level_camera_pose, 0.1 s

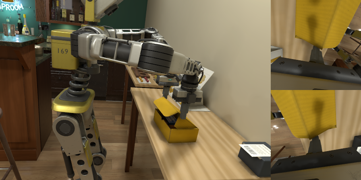R 242 344 744, 1 100 -2, 98 0 21, 0. L 194 344 955, -1 100 2, -98 -1 -22, 0. Base. Camera 480, 3 32 95, 99 -11 0
R561586436501600498598500521000 L548586489499600502402499478000 B500500500

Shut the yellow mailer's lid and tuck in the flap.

R564581438500600500598500522000 L553581489500600500402500478000
